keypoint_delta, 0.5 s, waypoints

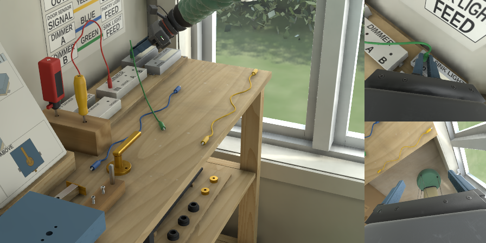R 281 454 1657, 0 100 0, 66 0 75, 110. L -166 729 1824, -82 57 -9, -10 1 99, 12. Camera 795, -1 48 88, 100 2 0

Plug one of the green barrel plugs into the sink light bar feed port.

R499500500 L501510500502501488499501511
